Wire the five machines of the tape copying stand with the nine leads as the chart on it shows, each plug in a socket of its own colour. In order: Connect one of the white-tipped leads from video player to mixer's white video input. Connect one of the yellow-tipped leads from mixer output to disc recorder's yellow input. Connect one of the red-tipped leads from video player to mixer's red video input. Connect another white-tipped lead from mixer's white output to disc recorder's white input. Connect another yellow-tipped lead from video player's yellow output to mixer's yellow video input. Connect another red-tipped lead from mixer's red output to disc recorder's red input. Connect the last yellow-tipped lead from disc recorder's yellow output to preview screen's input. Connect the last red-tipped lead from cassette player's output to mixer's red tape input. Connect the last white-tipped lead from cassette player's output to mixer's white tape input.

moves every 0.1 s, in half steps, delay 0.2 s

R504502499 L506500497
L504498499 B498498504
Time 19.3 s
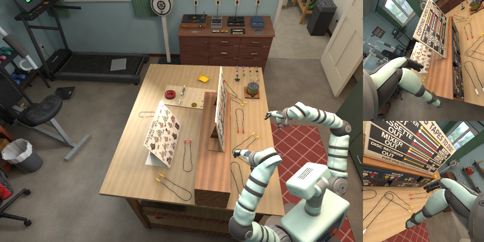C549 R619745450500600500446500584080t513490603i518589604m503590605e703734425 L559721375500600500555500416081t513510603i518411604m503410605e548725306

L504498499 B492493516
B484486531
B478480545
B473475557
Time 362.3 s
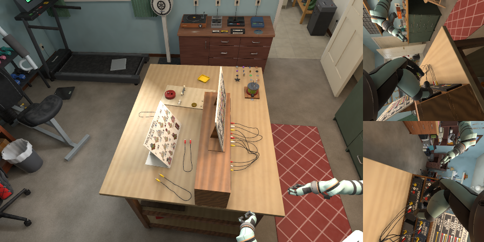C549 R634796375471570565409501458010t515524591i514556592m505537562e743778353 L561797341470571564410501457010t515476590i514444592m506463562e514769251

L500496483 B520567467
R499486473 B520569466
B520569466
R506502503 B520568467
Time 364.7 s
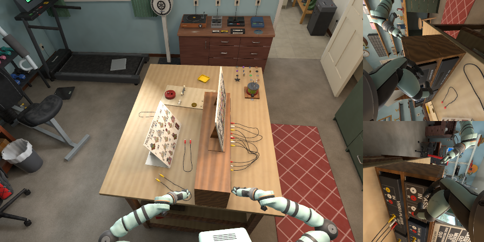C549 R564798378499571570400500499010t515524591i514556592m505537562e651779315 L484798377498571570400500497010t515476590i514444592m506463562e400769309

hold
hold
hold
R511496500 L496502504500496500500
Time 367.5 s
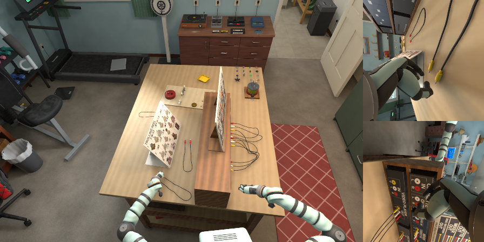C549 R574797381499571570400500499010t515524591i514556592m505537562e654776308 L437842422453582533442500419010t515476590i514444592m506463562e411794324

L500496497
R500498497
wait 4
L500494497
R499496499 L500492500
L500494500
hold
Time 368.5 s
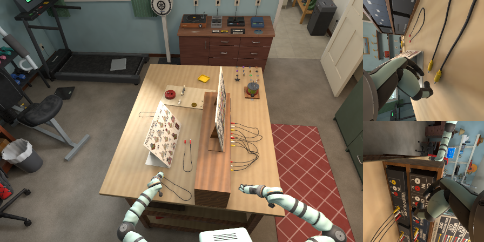C549 R574797381499571570400500499010t515524591i514556592m505537562e654776308 L437842422453582533442500419010t515476590i514444592m506463562e411794324

hold
R500496497
L501500496
L501506493
L501514493499502499500
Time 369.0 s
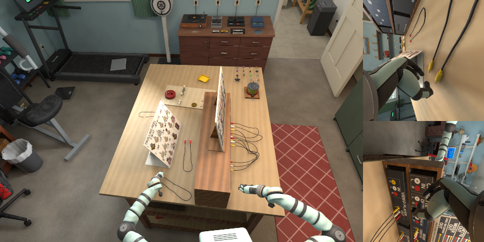C549 R574797381499571570400500499010t515524591i514556592m505537562e654776308 L437842422453582533442500419010t515476590i514444592m506463562e411794324

L504522493500504497500
L506528492501504499500
L501528493
L501520496
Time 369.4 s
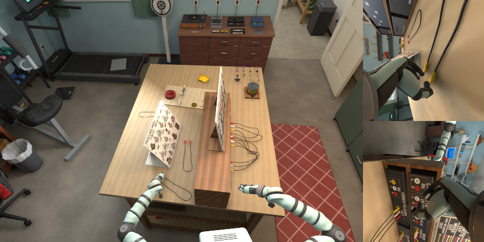C549 R574797381499571570400500499010t515524591i514556592m505537562e654776308 L438847421454582534440500420010t515476590i514444592m506463562e411796324

L500512497
L500504497
L500500497
Li500501500
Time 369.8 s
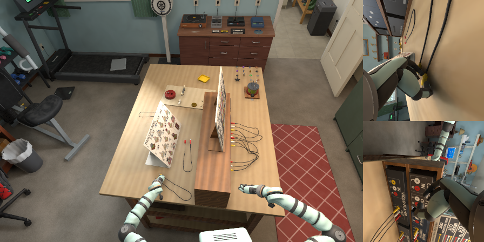C549 R574797381499571570400500499010t515524591i514556592m505537562e654776308 L438851421454582534440500420010t515476590i514444592m506463562e411799323

hold
hold
hold
Lt500496500i500505500
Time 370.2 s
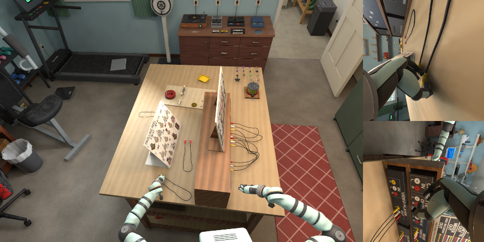C549 R574797381499571570400500499010t515524591i514556592m505537562e654776308 L438851421454582534440500420010t514476590i514444591m506463562e411799323

hold
Li500505500
Lt500498500i500505500
Li500505500
Lt500502500i500501500
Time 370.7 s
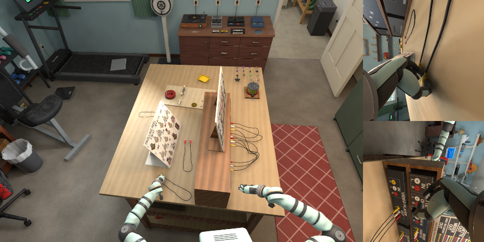C549 R574797381499571570400500499010t515524591i514556592m505537562e654776308 L439851421455582534440500420004t515473590i515449592m506463562e411799323

Lt500499498i500503498m500500499
Lt501494497i501506496m500500497
Lt501491496i502508496
Lm500500497
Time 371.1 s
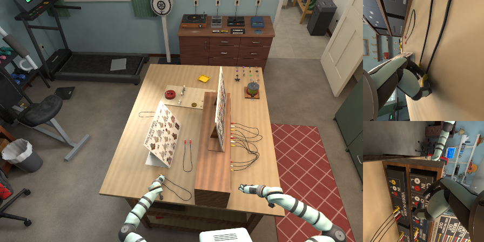C549 R574797381499571570400500499010t515524591i514556592m505537562e654776308 L439851421455582534440500420004t514473590i515451591m506463562e411799323

Lt501491496i501509496m500500497
Li501509496
Lm500500497
hold
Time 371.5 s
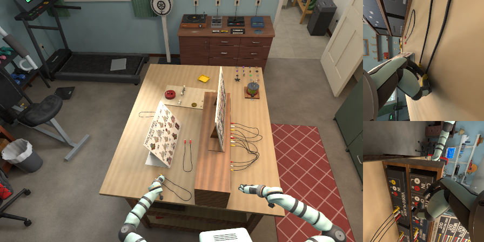C549 R574797381499571570400500499010t515524591i514556592m505537562e654776308 L438851420454582534440500420002t515472590i515451591m506463557e411799323

hold
Lm500500498
hold
L500496497
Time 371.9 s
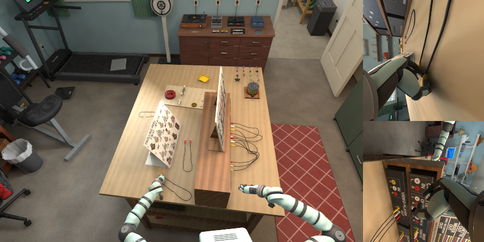C549 R574797381499571570400500499010t515524591i514556592m505537562e654776308 L438851421454582534440500420002t515472590i516451591m506463554e411799323

L500492497
L499480499t501492497i501508496m500499499
L499464499501502501500t501496498i501505498
L500450497501504501500i501504498
L501434496503508503500t501496498e491462503
